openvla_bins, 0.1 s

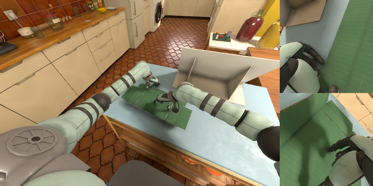R 129 77 626, 8 65 75, -78 -43 45, 60, tips 13 -9 103, 13 90 103, 5 37 62. L 88 -29 730, -9 71 70, -88 28 -39, 29, tips 12 -11 91, 13 -68 91, 5 -37 62. Base. Camera 544, -7 -65 -76

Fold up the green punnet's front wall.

128 128 128 128 128 128 141 128 128 128 128 128 128 128 128 128 127 130 127 128 128 128 92 128 128 128 128 128 128 128 128 128 128 128 128
